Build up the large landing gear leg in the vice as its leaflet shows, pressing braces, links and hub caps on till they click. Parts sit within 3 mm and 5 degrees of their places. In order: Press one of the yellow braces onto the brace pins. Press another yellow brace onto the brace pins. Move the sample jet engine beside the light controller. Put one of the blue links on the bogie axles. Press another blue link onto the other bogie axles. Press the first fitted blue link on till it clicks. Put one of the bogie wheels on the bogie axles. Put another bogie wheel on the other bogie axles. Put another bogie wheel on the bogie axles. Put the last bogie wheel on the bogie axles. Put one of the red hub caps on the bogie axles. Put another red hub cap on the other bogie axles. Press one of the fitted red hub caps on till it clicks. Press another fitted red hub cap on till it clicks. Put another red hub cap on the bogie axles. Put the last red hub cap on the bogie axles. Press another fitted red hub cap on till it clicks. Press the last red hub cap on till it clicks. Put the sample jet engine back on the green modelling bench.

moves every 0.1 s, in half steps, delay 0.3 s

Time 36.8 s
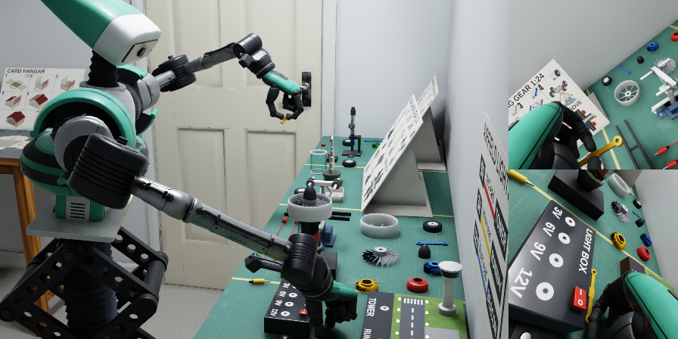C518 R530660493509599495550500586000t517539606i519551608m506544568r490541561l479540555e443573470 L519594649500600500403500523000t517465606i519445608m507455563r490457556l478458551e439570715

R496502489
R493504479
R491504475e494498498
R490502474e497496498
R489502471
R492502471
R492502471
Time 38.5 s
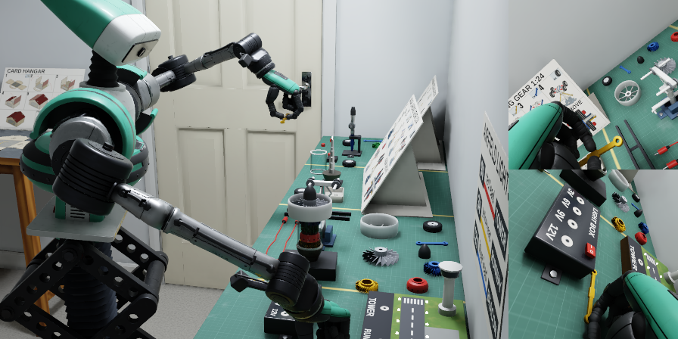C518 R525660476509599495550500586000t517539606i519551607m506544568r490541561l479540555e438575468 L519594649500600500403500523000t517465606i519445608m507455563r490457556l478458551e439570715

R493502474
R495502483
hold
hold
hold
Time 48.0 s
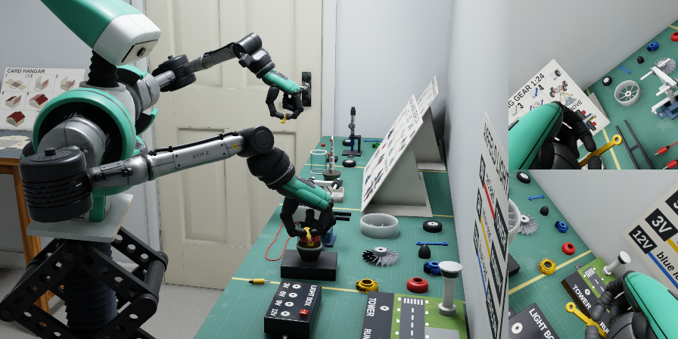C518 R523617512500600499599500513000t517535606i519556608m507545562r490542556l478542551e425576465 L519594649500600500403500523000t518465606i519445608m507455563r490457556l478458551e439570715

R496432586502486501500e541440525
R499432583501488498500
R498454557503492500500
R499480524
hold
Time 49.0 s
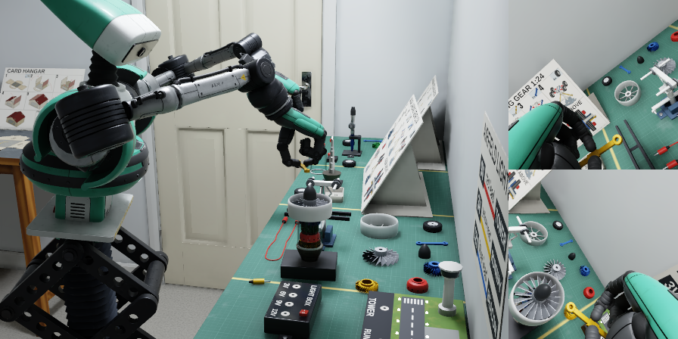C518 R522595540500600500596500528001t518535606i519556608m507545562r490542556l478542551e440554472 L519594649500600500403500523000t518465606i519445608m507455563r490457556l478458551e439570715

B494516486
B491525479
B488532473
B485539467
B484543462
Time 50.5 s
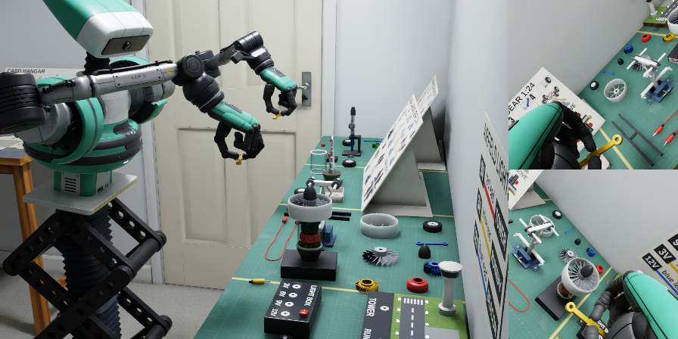C518 R491595556500600500600500501001t518535606i519556608m507545562r490542556l478542551e394554511 L516594663500600500412500548000t518465606i519445608m507455563r490457556l478458551e457570746

hold
hold
hold
hold
hold
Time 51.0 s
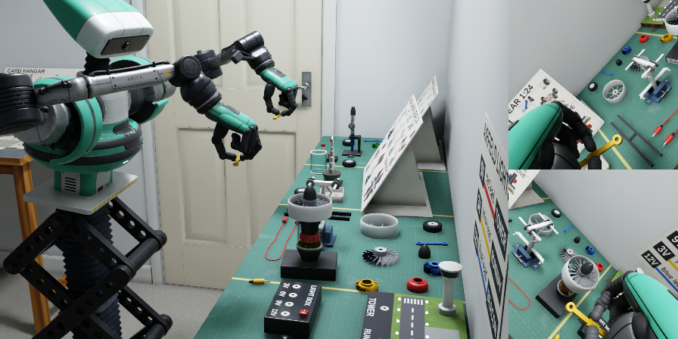C518 R490595555500600500600500500001t518535606i519556608m507545562r490542556l478542551e392554513 L517594662500600500413500549000t518465606i519445608m507455563r490457556l478458551e458570747

R465498470503500500500 L505506494497500500500
R429494444506498499500 L509512495494502501500
R412492434507496498500 L509514492492502501500
R411494432507496498500 L509514492492502501500
R412496434506498499500 L511518493492502501500
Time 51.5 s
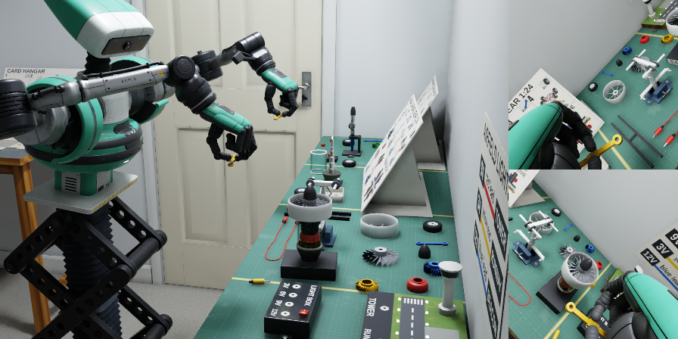C518 R485595552500600501600500500001t518535606i519556608m507545562r490542556l478542551e388557512 L518596661500600499413500549000t518465606i519445608m507455563r490457556l478458551e458570747

R414496435506496499500 L513518493492502501500
R418502433508492499500e448600528 L513516493492502501500
R422514431511488496500e452590536 L511516493492502501500
R438532436513482493500 L511516493492500501500
R460546448517474488500 L511516493492500501500
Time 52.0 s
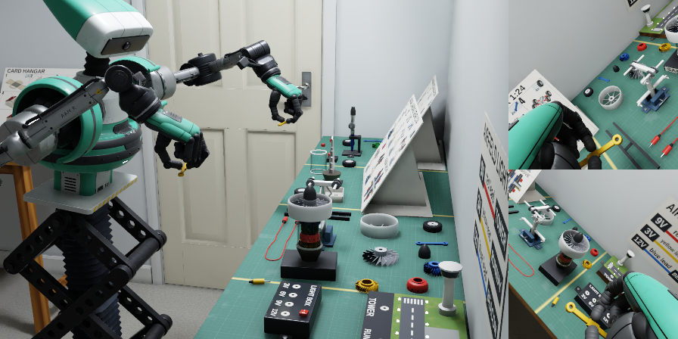C518 R462594534504600508600496504000t518535606i519556608m507545562r490542556l478542551e368588512 L520600659498600491414503551000t518465606i519445608m507455563r490457556l478458551e458572747

R479554458518470486500 L513516493492502501500
R493558467516470487500 L513516493492502501500
R501558473516472487500 L512516491492502501500
R503558477517472485500 L512516491492502501500
R504560478515472484500 L511516493492502501500
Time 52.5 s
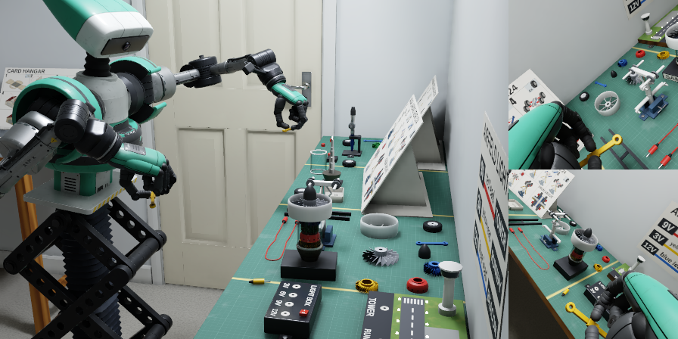C518 R450604521510597524596484523000t518535606i519556608m507545562r490542556l478542551e358609522 L523604657497599484414506551000t518465606i519445608m507455563r490457556l478458551e458574747

R506560479514472486500 L511516493492502501500
R511558483512470484500 L513516493492502501500
R514556488509470482500 L512516491492502501500
R522550502500472480500e523502493 L512516491492502501500
R526542515492474478500 L512516494492500501500
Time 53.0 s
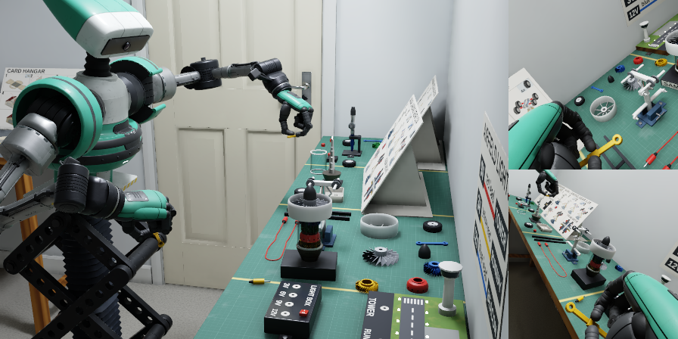C518 R452620516514590541583467544000t518535606i519556608m507545562r490542556l478542551e361615524 L526609654496597476415509552000t518465606i519445608m507455563r490457556l478458551e459576747

R533530529483478479500 L511516493492500501500
R536520541476484479500 L511516493492502501500
R539508548472488481500 L512518494492502501500
R539502551469492481500 L512516494492502501500
R538498552469494481500 L512516491492502501500
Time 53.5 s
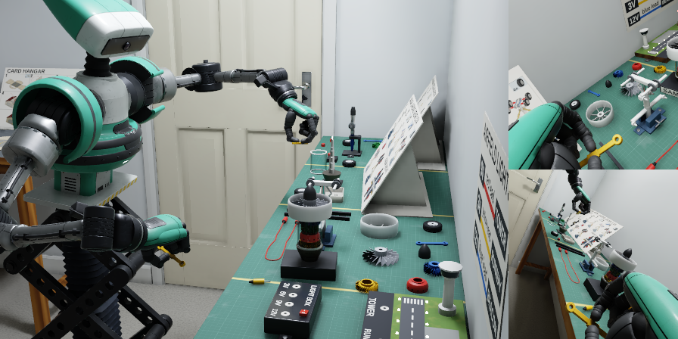C518 R460631519521589540562457565000t518535606i519556608m507545562r490542556l478542551e367616523 L530613652494595469416512553000t518465606i519445608m507455563r490457556l478458551e460578746

R534498550472494481500 L511516493
R521498532483496486500 L507510495497500500500
hold
R500500500
hold
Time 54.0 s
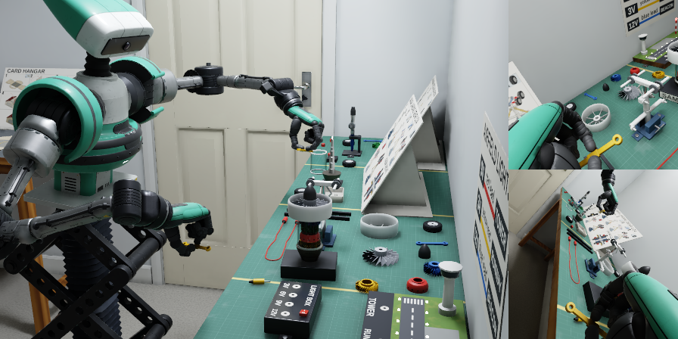C518 R470632531534592517550467580000t518535606i519556608m507545562r490542556l478542551e368619524 L533618650492593463417514553000t518465606i519445608m507455563r490457556l478458551e461580745

hold
hold
R499500502
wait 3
R515500522488498493500 L504506498497502500500
R531500545474494485500e504494495 L509514495492502501500
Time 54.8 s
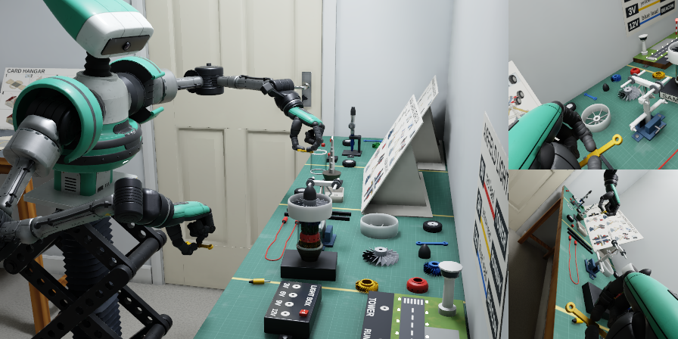C518 R470632532535592516550467580000t518535606i519556608m507545562r490542556l478542551e368620525 L533618649492593463417515553000t518465606i519445608m507455563r490457556l478458551e461580745

R538500555469492481500 L513516493492502501500
R538500555469494481500 L513516493492502501500
R538500552468494480500 L512516491492502501500
R539500551468494480500 L512516491492500501500
R538500552469494481500 L512516491492500501500
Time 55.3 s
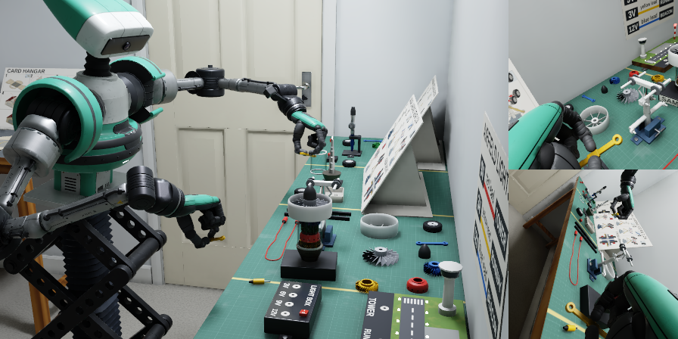C518 R477632540544590502544477587000t518535606i519556608m507545562r490542556l478542551e369619524 L535620648491591459417516554000t518465606i519445608m507455563r490457556l478458551e462582744

R539500554470494479500 L512516491492502501500
R539500554469492478500 L511518493492502501500e506508492
R538502552468492480500 L511516493492502501500e505506494
R538502552469494481500 L512516494492502501500
R538504552469494481500 L512518491492502501500
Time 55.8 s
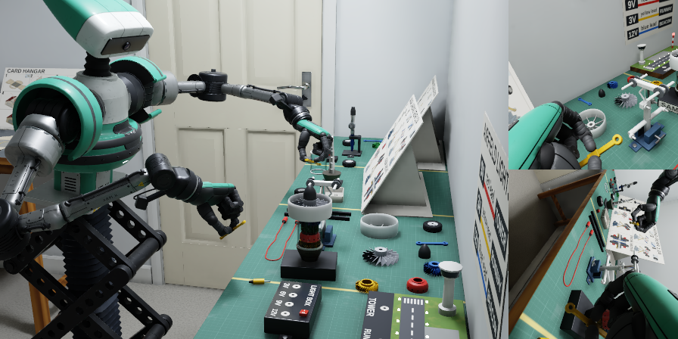C518 R488632553560578480536496593000t518535606i519555608m507545562r490542556l478542551e374617522 L538625645489587452418520554000t518465606i519445608m507455563r490457556l478458551e464585742

R538502552468492480500 L512516491493500499500
R539502551469492478500 L512516491493500502500
R539502551470492479500 L512516491492502501500
R539504551469494481500 L512518491492502501500
R539504551469494481500 L512516494492500501500
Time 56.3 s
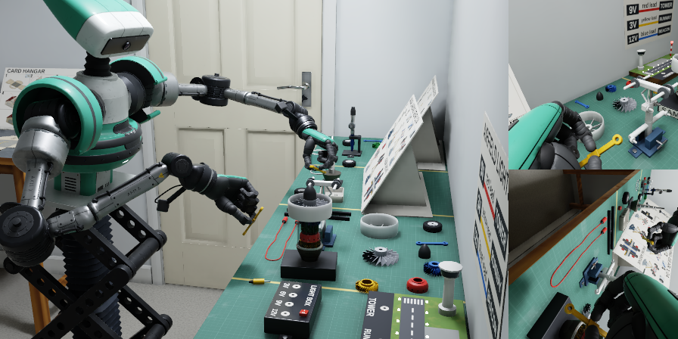C518 R499632566573557464532518593000t518535606i519556608m507545562r490542556l478542551e386622524 L541629643488583446419523553000t518465606i519445608m507455563r490457556l478458551e466588739

R539504551469492481500 L511516493492502501500
R540506549469490481500 L511516493492502501500
R541508548469488481500 L512518491492502501500
R543514542470486484500 L512518491493500502500
R546518536471484485500 L512516491492502501500
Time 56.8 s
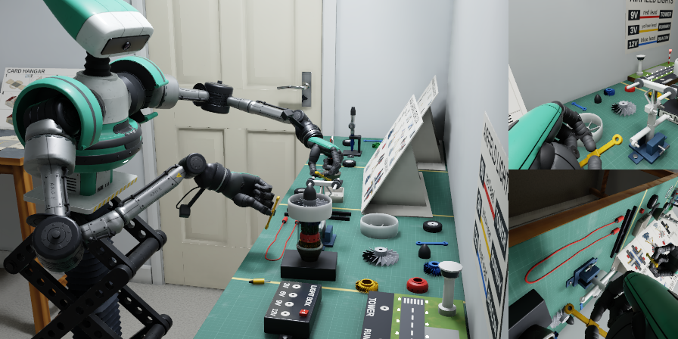C518 R511633580584532456531539587000t518535606i519556608m507545562r490542556l478542551e398630533 L544634641485578440419526553000t518465606i519445608m507455563r490457556l478458551e467593736

R549522528471480488500 L512516491493502499500
R548526523473478489500 L512518491493502499500
R546528519476478491500 L512516491492500501500
R540526514478478493500 L511516493493500502500
R525516507487486497500 L507510495
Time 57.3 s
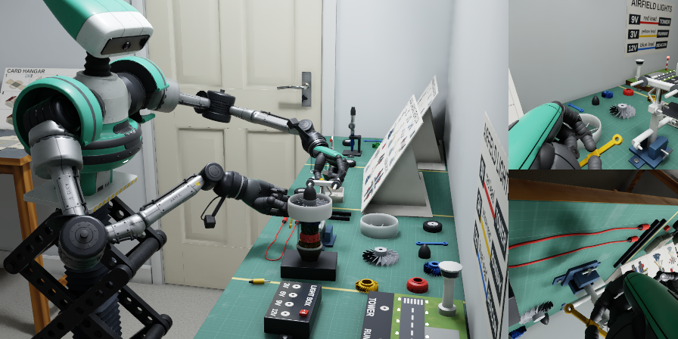C518 R524636590593508463526558577000t518535606i519556608m507545562r490542556l478542551e408633540 L547638638484574435420529553000t518465606i519445608m507455563r490457556l478458551e469599731

hold
R500498500500498500500
hold
hold
hold
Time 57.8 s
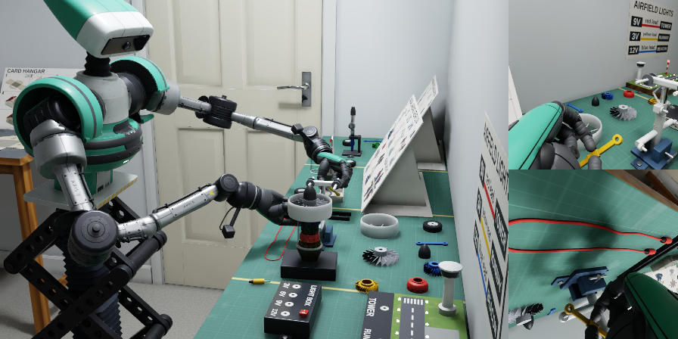C518 R531640593597500474519567572000t518535606i519556608m507545562r490542556l478542551e414630540 L549641637482571432420530552000t518465606i519445608m507455563r490457556l478458551e470603728

R503500502496506502500
R506498505492512504500
R512496504490514503500
R514498501493512502500e518512529
R509500502496506502500
L500500500500502500500
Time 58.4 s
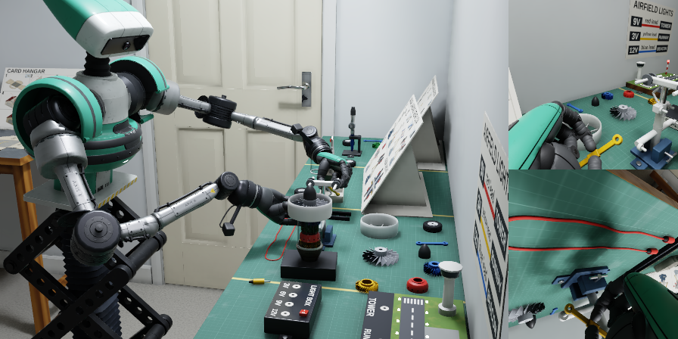C518 R531640593596500470521569569000t518535606i519556608m507545562r490542556l478542551e415631542 L549641637483571432420530552000t518465606i519445608m507455563r490457556l478458551e470603728

hold
hold
R500498500500502500500
R504498498500504497500
R507498498500504497500
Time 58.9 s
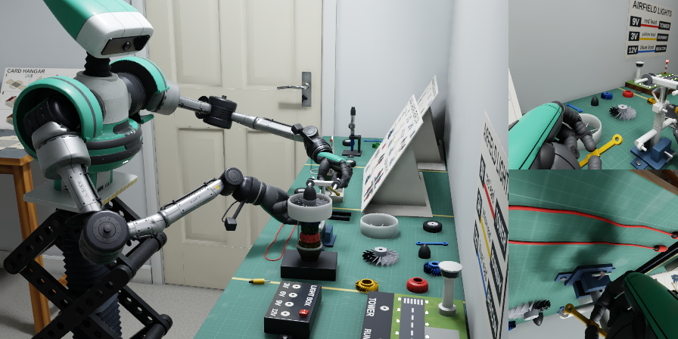C518 R533640593594500465524572565000t518535606i519556608m507545562r490542556l478542551e418633546 L549641637482571432420530553000t518465606i519445608m507455563r490457556l478458551e470604727

R508500496
R508498496 L498498499
R510498497
R508498499
R508500499
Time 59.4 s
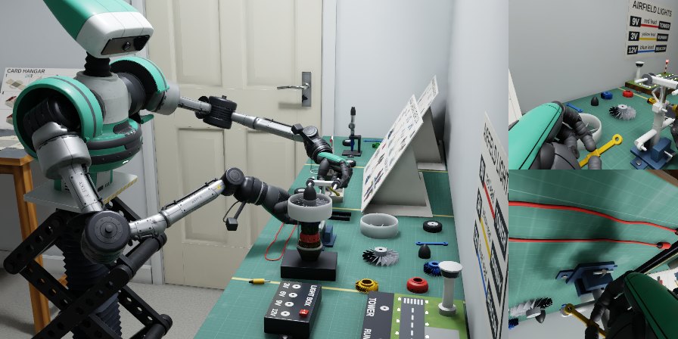C518 R535639593593499463526572565000t518535606i519556608m507545562r490542556l478542551e418633547 L549641637482571432420530552000t518465606i519445608m507455563r490457556l478458551e470604727

R510500497
R500500500
hold
hold
R500498500
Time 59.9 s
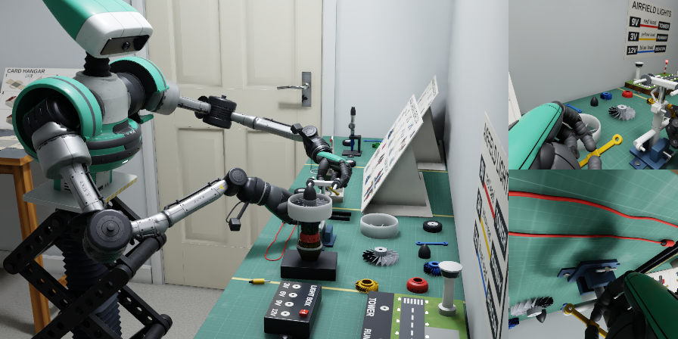C518 R536639593593499463526572565001t518535606i519555607m507545562r490542556l478542551e420632548 L549641637482571432420530553000t518465606i519445608m507455563r490457556l478458551e470604727

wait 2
R506498499
R508498499t501510495i502492496m500500502l500500501
R512498497t502516491i503486493r500500501
R517500495t502520488i503483490r499500500
R518500494
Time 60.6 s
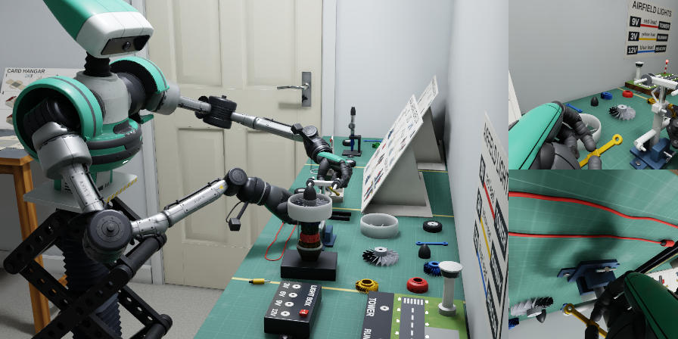C518 R536639593593499463526572565001t518535606i519556607m507545562r490542556l478542551e420633547 L549641637482571432420530552000t518465606i519445608m507455563r490457556l478458551e470604727

R521500493t502519489i504483489m500500499r500501499l500500499
R521500493
hold
hold
R511498496t501510495i502491495
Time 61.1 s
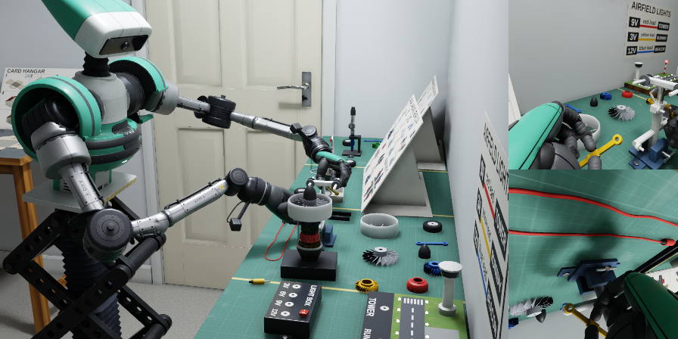C518 R537639593593499464526571565001t518535605i519555607m507545564r490542557l478542552e420632548 L548641637482571432420530553000t518465606i519445608m507455563r490457556l478458551e470604727

R504498498t500500501i500499500
R501500498t500499500i500501500
R500500500t499498500i499502500
R499500502t500497500i500503500
Rt500496500i499503500
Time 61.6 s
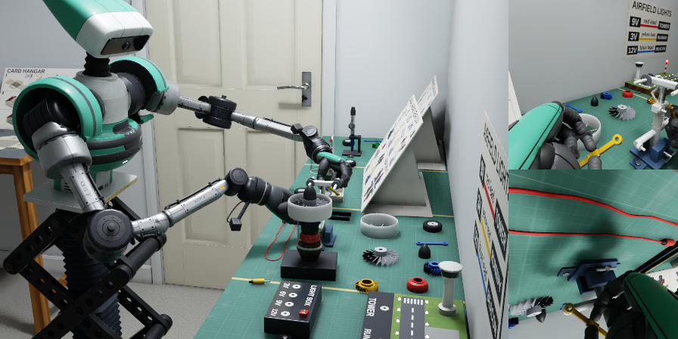C518 R537639593593499463526572565001t518535606i519556607m507545563r490543556l478542551e420632547 L549641637482571432420530552000t518465606i519445608m507455563r490457556l478458551e470604727

Rt500496500i499507500m500499504r500498503l501499503
Rt500498501m500500506r500499503l500499503
Rm500500506r500498507l501498506
Ri500501501m500500506r500499505l500499503
R482496501503504500500m499499505r500500503l500500503 L498492499505504494500
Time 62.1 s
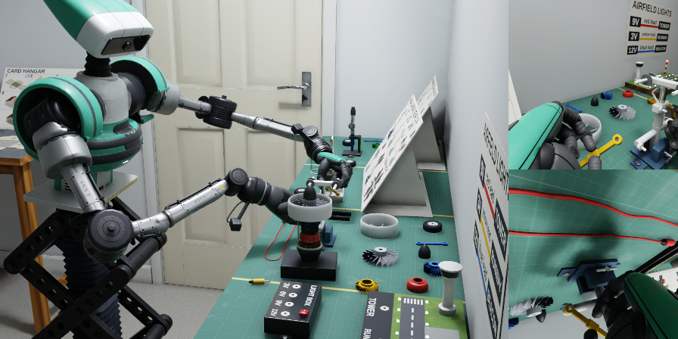C518 R537639593593499463526572565009t518530605i518562607m507544565r490542558l478541553e420632547 L549641637482571432420530552000t518465606i519445608m507455563r490457556l478458551e470604727

R452490506507506501500r500500502l500500502 L498478499512508481500
R439484503513510503500r500500502 L497466498518512474500
R451478494522516504500m500500501 L495464496519514472500
R466474488526520505500r500499501l501500501 L495466496519514472500
R476474486526520505500 L497470498518514471500
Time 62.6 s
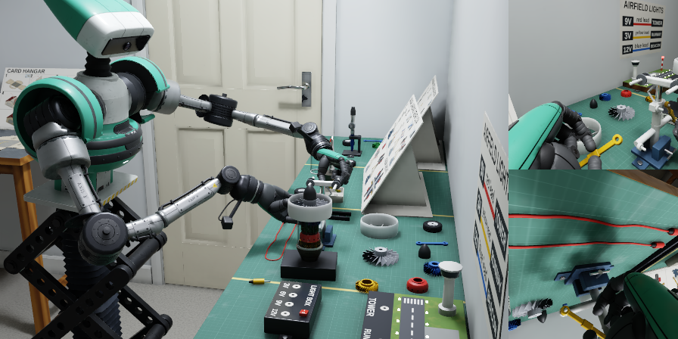C518 R530638593592501461528569567010t518529606i518564608m506544573r490541564l478540558e417634547 L549639637486576437425534557000t518465606i519445608m507455563r490457556l478458551e470602728

R480472484525520504500r500500501 L495474496519514469500
R480470484525520504500 L492478494519514472500
R482468484526520505500 L488480493519514472500
R485466483528520504500 L486484492519514472500
R488464486526520503500 L486488492519514472500
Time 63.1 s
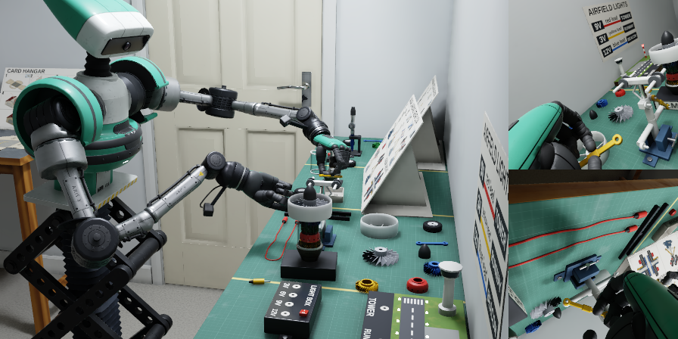C518 R521632589584516448537554576010t518529606i518564608m506544574r490540566l479540559e412637548 L548631636501588453444540573000t518465606i519445608m507455563r490457556l478458551e471596730

R491460485525520504500 L485492490519514472500e501480506
R494456485526520505500 L483496489518514471500
R494454485526518505500 L483498489519514469500
R497452485525518504500 L480502490519514472500
R498450486525520504500e533496529 L479500488519514472500
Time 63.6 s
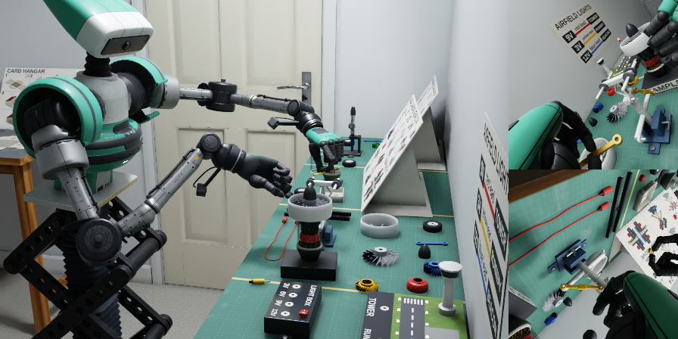C518 R517623585572533440549536579010t518529606i518564608m506544574r490540566l479540559e414638551 L546628634520593468465537586000t518465606i519445608m507455563r490457556l478458551e471592731

R500448484526520505500 L479504488519514472500
R502446484526520505500 L479504488519514472500
R502446484526520505500e544470502 L479506488519514472500
R502446484525520504500e543466493 L479506488518514471500
R502448484525518504500e541466497 L479506488518514471500
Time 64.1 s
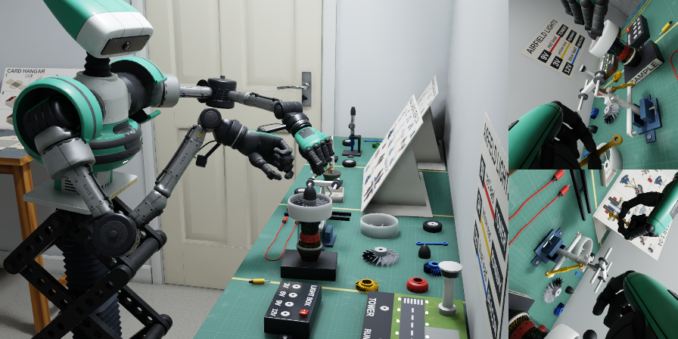C518 R516611580560552439562519576010t518529606i518564608m506544574r490540566l479540559e422637558 L541628632542589481486527595000t518465606i519445608m507455563r490457556l478458551e471589732

R501452486526518505500e537466496 L480504490519514472500
R501456483526520505500e533464488 L480504490519514472500
R501462483526520505500e526464483 L479506488519514472500
R501468483528520504500e521470489 L479508488519514472500
R501474483526518503500e515476494 L480506490519514469500
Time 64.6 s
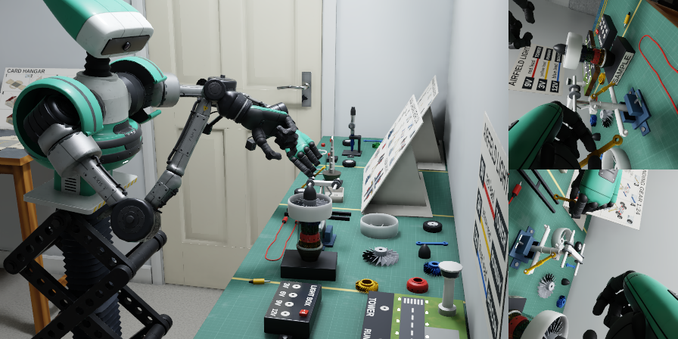C518 R516598577547569444574504567010t518529606i518564608m506544574r490540566l479540559e433628558 L537629629562577489504511599000t518465606i519445608m507455563r490457556l478458551e471588733

R502482484525518504500e510480490 L479508491519514469500
R501486483525520504500e510482490 L479506491519514472500
R501492483526520505500e508492499 L480506490519514472500
R502498481526518505500e503496500 L481508488519514472500
R502500481528518504500e497494490 L483508489519512472500
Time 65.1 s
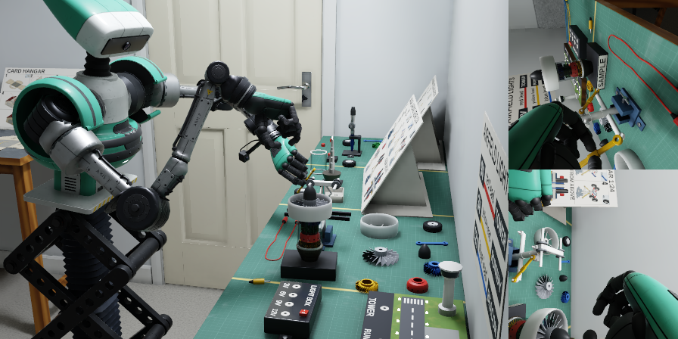C518 R516592572535583455585493552010t518529606i518564608m506544574r490540566l479540559e438620555 L532631627580559492517490598000t518465606i519445608m507455563r490457556l478458551e471590732

R501506483526520503500e494498488 L484508488518514471500
R499510482525520504500 L490512487518514471500
R501514483526518505500 L494514485519514472500
R501514483526518505500 L500514480521514470500
R501516483525518504500e492510501 L506518477519514469500
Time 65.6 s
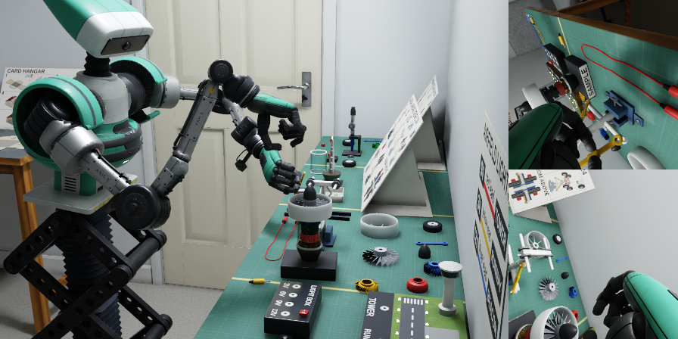C518 R516592568525593472593485534010t518529606i518564608m506544574r490540566l479540559e439619553 L528632624592538489524467591000t518465606i519445608m507455563r490457556l478458551e472592731

R500516480525520504500e489506489 L512520471518514471500
R500514480526520505500e487506487 L520524468519514472500
R499516482526518505500 L523526465519514472500
R499516482526518503500 L526524464518514471500
R500512487520514503500 L521520473513510480500
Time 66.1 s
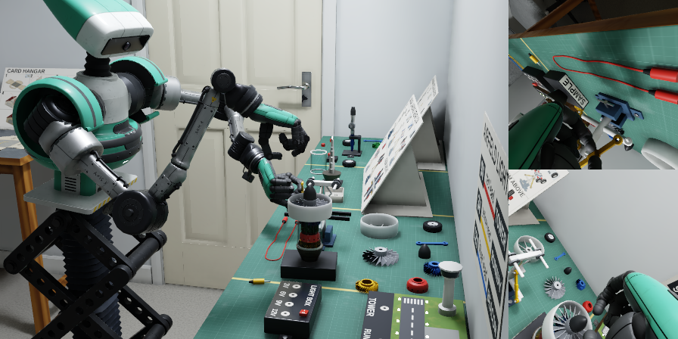C518 R516597564517598492598484513010t518529606i518564608m506544574r490540566l479540559e437621553 L530636617597514482523445580000t518465606i519445608m507455563r490457556l478458551e474596725

R499504494509508502500 L510508487507504491500
hold
hold
hold
L503502502502494504500
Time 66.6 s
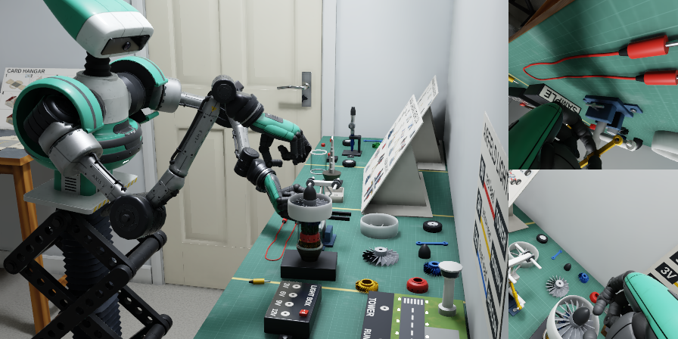C518 R516600561514599507599486499010t518529606i518564608m506544574r490540566l479540559e435623554 L535640610597500474518432571000t518465607i519445608m507455563r490457556l478458551e477599717

L508502503505488507500
L512502501506486505500
L513502500506488502500
L507500501503492502500
L503498500
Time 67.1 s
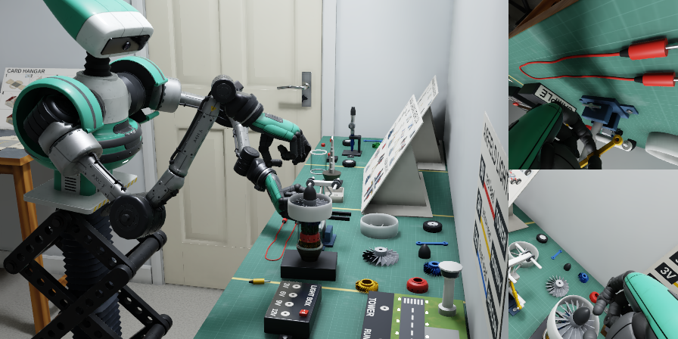C518 R516600561514599507599486499010t518529606i518564608m506544574r490540566l479540559e435623554 L536641611598503480517431570000t518465607i519445608m507455563r490457556l478458551e478598715

hold
hold
hold
L503500500
L507500498501502498500e504494495
L510500497e504492495
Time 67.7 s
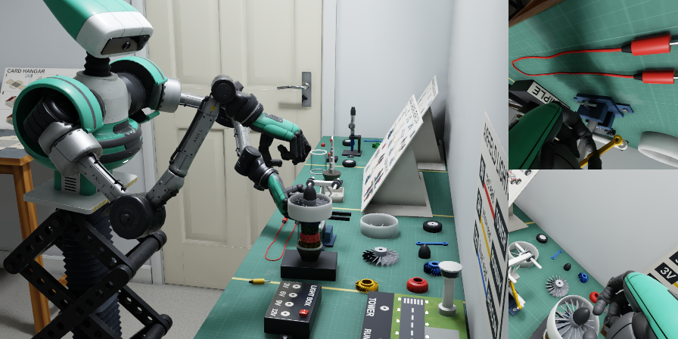C518 R516600561515599507599486499010t518529606i518564608m506544574r490540566l479540559e435623554 L538641611599505485514430570000t518465607i519445608m507455563r490457556l478458551e479598712

L510498497
L508498499
L508500499
R500500500 L510498497
L510498497
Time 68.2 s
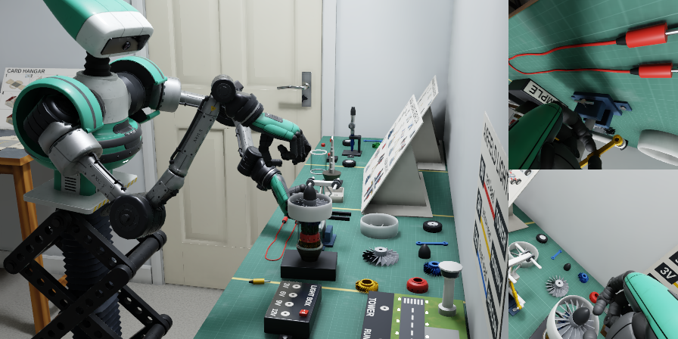C518 R516600561515599507599486499010t518529606i518564608m506544574r490540566l479540559e435623554 L540641610599504484514429569000t518465607i519445607m507455563r490457556l478458551e480597712

L500500500t499496498i501505498
hold
hold
hold
hold
